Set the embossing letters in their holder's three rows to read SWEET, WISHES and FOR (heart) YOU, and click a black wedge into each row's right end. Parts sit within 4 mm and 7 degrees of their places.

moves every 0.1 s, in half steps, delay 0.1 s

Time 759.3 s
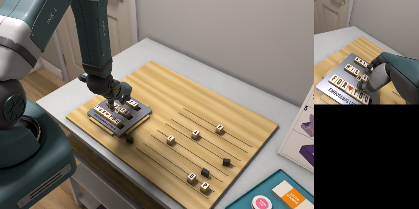C543 R460689454478597514566504575020t515522625i515571626m507544574e453550418

R501512507
R500514500
R500512500
R500506500
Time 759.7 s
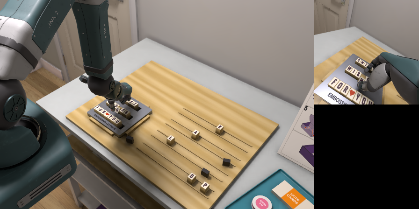C543 R460692455478597514566504575020t515522625i515571626m507544574e453553419

hold
hold
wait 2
R501508499
R501516499
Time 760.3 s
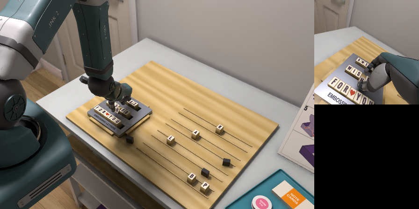C543 R460692455478597514566504575020t515522625i515571626m507544574e453553420

R501516499
R500512500
R499508499
R499504499
